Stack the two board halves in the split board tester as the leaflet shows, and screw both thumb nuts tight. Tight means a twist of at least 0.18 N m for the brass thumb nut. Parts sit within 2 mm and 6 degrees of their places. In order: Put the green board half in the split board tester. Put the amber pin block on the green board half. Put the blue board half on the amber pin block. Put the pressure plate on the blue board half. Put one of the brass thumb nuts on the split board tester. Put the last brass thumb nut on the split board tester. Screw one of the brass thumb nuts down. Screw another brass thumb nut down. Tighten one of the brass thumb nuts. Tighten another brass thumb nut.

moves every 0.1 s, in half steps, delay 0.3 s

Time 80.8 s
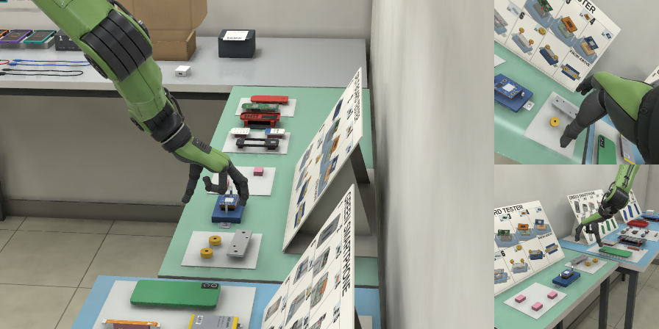C525 R480690617505600504599495488096t515491623i524601625m506604625r490540566e448593567

R535548488502510501500i500488500m500488500
R530538490500506500500t499502498i500494500m500488500
R521524495500504500500t499510500i500495500m500494500
R511510496t500512500m500495500
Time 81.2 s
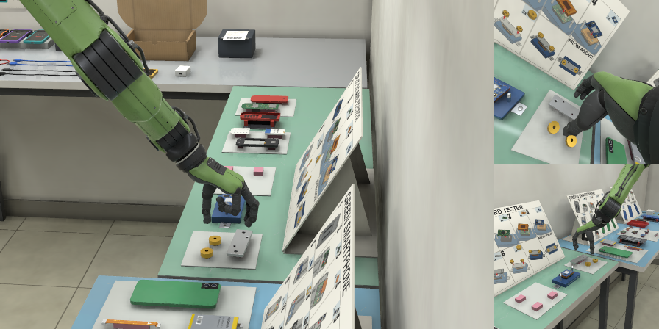C525 R487700615504600504598496482066t516504625i524583625m506588625r490540566e443602569

Rt500502500i500498500m500499500
Rt500502500i500496500m500495500r500500498
Rt500504500i500499500m500498500r500500501
Ri500499500r499500500
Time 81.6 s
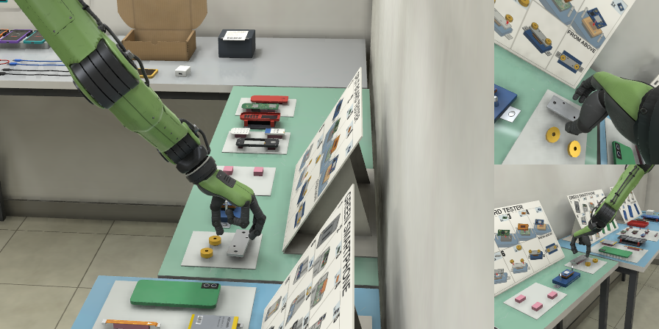C525 R490705614504600504598497479050t515513624i524577625m506579625r490540566e441607573

Rt500503500i500501500r500500501
R504508502t500501500i500501500
R511522505499500502500
R511530505501500503500
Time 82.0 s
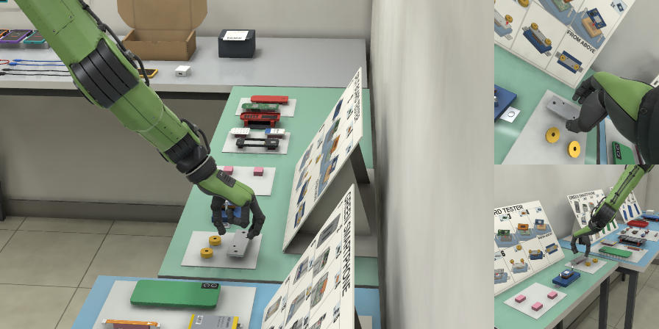C525 R491705614504600504598497479044t515516624i524575625m506576625r490540566e441607573

R506530505501500503500
R502522501501500503500
R500510500
hold
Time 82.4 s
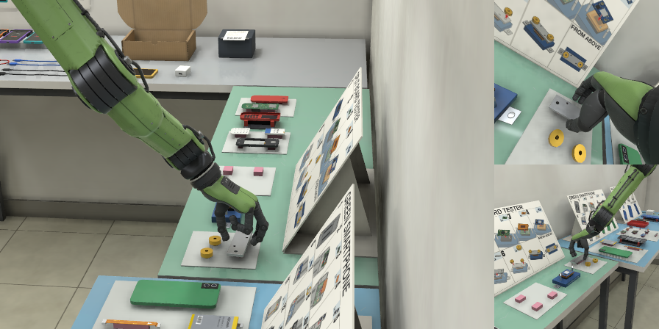C525 R492710614503600504598498479045t515517624i524576625m506576625r490540566e439610576

hold
Rt500505500i500495500m500495500
hold
Rt500505500m500495500
